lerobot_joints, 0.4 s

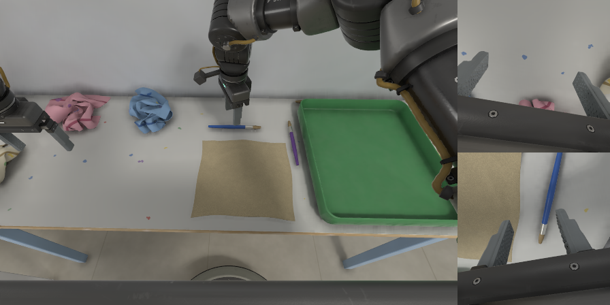R joints 108 -8 -127 67 -58 31 -121, 593 -11 97, 0 0 -100, 94 34 0, 56. L joints -42 129 24 114 -57 16 141, 445 451 137, 0 0 -100, 0 100 0, 110. Torso joints 642. Base. Head 0 55. Camera 122 0 567, 57 0 -82, 0 -100 0
{"right_j1.pos": 107.6, "right_j2.pos": -8.3, "right_j3.pos": -127.2, "right_j4.pos": 67.5, "right_j5.pos": -58.3, "right_j6.pos": 30.8, "right_j7.pos": -121.3, "right_grip.pos": 51, "left_j1.pos": -41.5, "left_j2.pos": 128.7, "left_j3.pos": 24.4, "left_j4.pos": 114.2, "left_j5.pos": -57.0, "left_j6.pos": 16.1, "left_j7.pos": 140.9, "left_grip.pos": 100, "t1.pos": 641.6, "forward.pos": 0.0, "left.pos": 0.0, "turn_left.pos": 0.0, "pan.pos": 0.1, "tilt.pos": 54.9}

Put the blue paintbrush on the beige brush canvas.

{"right_j1.pos": 103.5, "right_j2.pos": -11.3, "right_j3.pos": -129.5, "right_j4.pos": 53.5, "right_j5.pos": -61.4, "right_j6.pos": 35.3, "right_j7.pos": -113.9, "right_grip.pos": 41, "left_j1.pos": -41.5, "left_j2.pos": 128.7, "left_j3.pos": 24.4, "left_j4.pos": 114.2, "left_j5.pos": -57.0, "left_j6.pos": 16.2, "left_j7.pos": 140.9, "left_grip.pos": 100, "t1.pos": 641.6, "forward.pos": 0.0, "left.pos": 0.0, "turn_left.pos": 0.0, "pan.pos": 0.1, "tilt.pos": 54.9}
